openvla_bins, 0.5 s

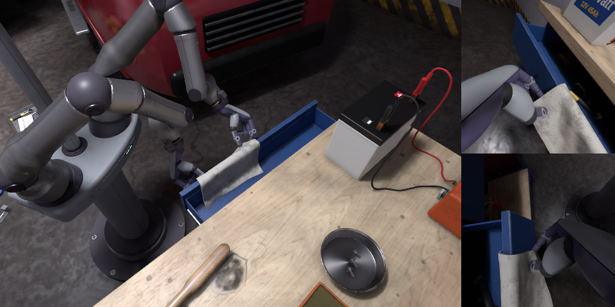R -101 103 1002, 82 53 21, -57 71 41, 4, tips 15 32 137, 24 69 138, 5 36 99, -11 31 88. L 51 -41 1070, 16 99 -3, -86 13 -49, 5, tips 17 -31 137, 24 -70 138, 5 -36 98, -11 -30 88. Camera 1654, -2 -60 -80

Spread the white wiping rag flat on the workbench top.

128 128 128 128 128 128 0 128 133 128 128 121 128 128 128 128 128 128 128 128 128 128 128 128 128 1 128 124 128 127 134 128 128 128 128 128 128 128
